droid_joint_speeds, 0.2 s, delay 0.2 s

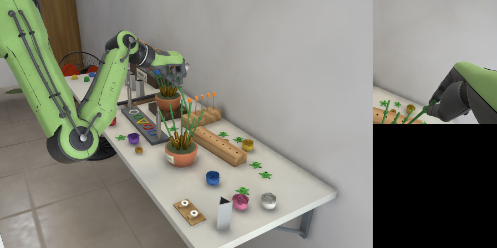R joints -2 30 139 -79 43, 479 -276 1158, 43 -4 -90, 83 -37 42, 0, tips 16 40 125, 17 54 126, 7 45 63, -10 43 56. Torso joints 881. Base. Camera -199 -951 1492, 65 61 -45, 69 -72 2

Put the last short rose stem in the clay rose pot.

[-0.28, -0.08, -0.25, 0.41, 0.20, 1.00, 0.000, 0.000, 0.000, 0.000, 0.000, 0.000, 0.000, 0.000, 0.000, 0.000, 0.000, 0.000, 0.000, 0.000, 0.000, 0.00]
